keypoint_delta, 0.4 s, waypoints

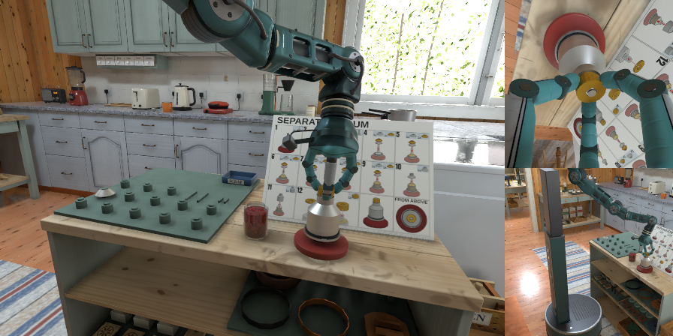R 164 202 553, 5 97 24, 26 -24 93, 26, tips 0 -20 151, 19 11 152, -18 10 152. Base. Camera 340, 1 28 96, 100 -3 0

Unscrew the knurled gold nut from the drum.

R526499508482496507420503468t500526485i467481476m533480475 B500500500
